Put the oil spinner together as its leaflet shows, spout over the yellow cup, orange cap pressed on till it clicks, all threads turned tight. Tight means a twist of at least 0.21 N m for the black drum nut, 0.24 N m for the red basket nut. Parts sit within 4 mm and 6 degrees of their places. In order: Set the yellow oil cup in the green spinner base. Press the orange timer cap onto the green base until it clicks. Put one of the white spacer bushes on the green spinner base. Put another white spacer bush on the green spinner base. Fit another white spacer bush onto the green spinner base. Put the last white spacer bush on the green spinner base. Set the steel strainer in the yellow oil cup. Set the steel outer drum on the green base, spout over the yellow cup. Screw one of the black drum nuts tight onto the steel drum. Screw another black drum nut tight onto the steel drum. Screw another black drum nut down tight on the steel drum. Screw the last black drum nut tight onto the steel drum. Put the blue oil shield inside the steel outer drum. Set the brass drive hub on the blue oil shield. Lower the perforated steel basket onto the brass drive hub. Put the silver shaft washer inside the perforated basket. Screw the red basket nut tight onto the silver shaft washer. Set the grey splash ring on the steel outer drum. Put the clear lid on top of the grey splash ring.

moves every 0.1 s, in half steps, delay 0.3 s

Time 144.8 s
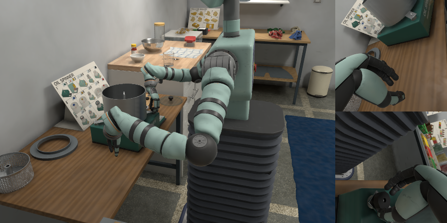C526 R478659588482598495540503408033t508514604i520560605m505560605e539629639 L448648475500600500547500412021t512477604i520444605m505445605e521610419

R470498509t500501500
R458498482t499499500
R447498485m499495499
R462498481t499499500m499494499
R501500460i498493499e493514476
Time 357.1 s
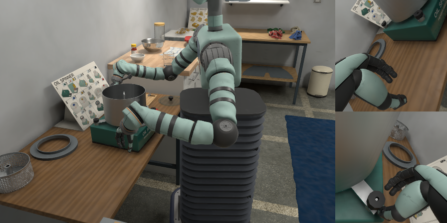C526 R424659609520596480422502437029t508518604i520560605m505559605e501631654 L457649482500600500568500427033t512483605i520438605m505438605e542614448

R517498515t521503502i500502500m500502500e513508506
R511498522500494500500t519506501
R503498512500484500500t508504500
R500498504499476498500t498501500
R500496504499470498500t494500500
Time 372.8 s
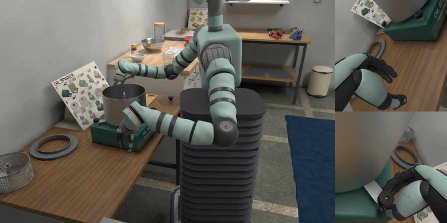C526 R428658609521595479424503435019t508523604i521554605m505555605e502631658 L457648482499600500568500427033t512483605i520438605m505438605e542614448

R501498504500534500500t514521493
R501498504500528500500e519516488
R501498504500522500500t517521493
R503498503
Rt518521493i496486495m500490496
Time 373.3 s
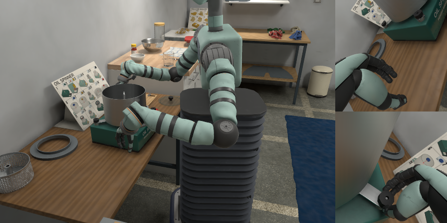C526 R428658609515595474408504460017t504525603i521553605m505556606e508635658 L457649481499600500568500427033t512483605i520438605m505438605e541614448

R504498499498502501500
hold
Rt515520492i498484494m500494497
R504496499
hold
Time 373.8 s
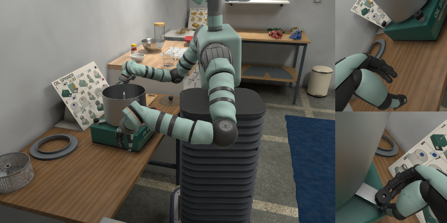C526 R428658611512595472405503470015t508525603i520555606m505551604e510636657 L457648482500600500568500427033t512483605i520438605m505438605e541614448

R503496497i497482494
hold
Rt511517494i497484494m500496498
Rt505507498i498493498m500498499
Rt500499500i499500500m500501500
Rt500499500i500501500
Rt501499500i500502500m500502500
Rt502498500i500502500m500503500
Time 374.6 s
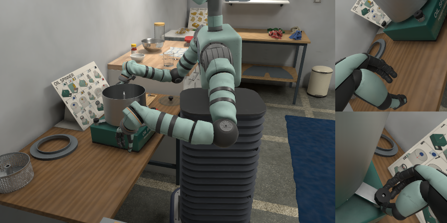C526 R428659611512595472405503470015t509526603i522556606m505551604e510636657 L457648482500600500568500427033t512483605i520438605m505438605e542614448

Rt502496500i500505499m500505500
Rt504493501i499505500m500509501
Rt505493501i499503500
Rt503496501m501504501
hold
hold
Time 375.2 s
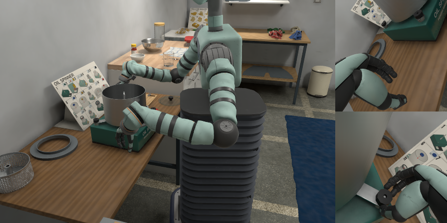C526 R428658610512595472405503470025t509521603i521561606m505556604e510637657 L457648482499600500568500427033t512483605i520438605m505438605e542614448

R504498499500490500500t500501500
R504498494500480500500
R502498495500472500500
R501498497500468500500
R499496498500464500500
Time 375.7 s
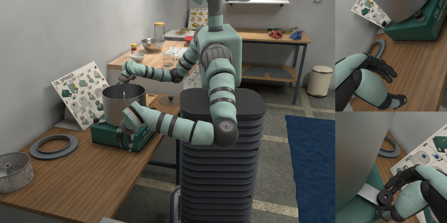C526 R428658610514595473407503465033t513516604i520563606m506562605e510636657 L457648482499600500568500427033t512483605i520438605m505438605e541614448

R500496500500464500500
R500496500500464500500
R501496497500464500500
R502498499500466500500
R502498499500466500500
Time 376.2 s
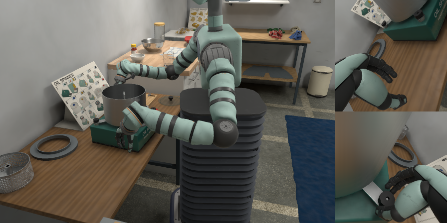C526 R428658609521595479423504437033t513517604i520563606m506562605e504632658 L457648482499600500568500427033t512483605i520438605m505438605e541614448

R502496499500464500500
R500496500500464500500
R501496502500466500500
R503496501500468500500t500502500i500495499m500497500
R502498499500474500500t500504500i500493499m500495500
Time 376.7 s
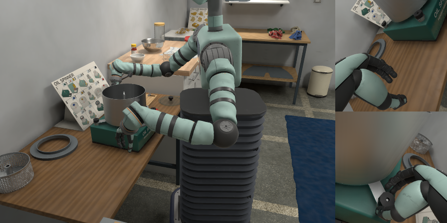C526 R428659608527596488449504414033t513517604i520563606m506562605e496626657 L457648482499600500568500427033t512483605i520438605m505438605e542614448

R502496499500482500500t500504500i500494500m500495500
Rt500499500i500496500m500495500
R503498501500498500500i500496500m500495500
Ri500495500m500495500
Ri500495500m500499500
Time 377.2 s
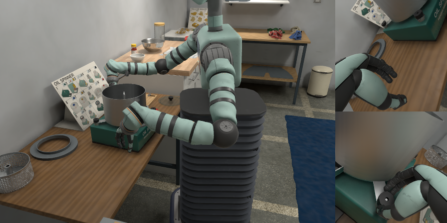C526 R428658609529595495471504404025t513519604i520556605m506557605e490621653 L457649482499600500568500427033t512483605i520438605m505438605e542614448

Ri500495500
Rt500501500i500498500m500499500
R501498504500508500500t501509499i499496499m499495499
R501498504500520500500t501515497i498494497m499492497
R503496503501528502500t501516496i498493497m499492496e523522508
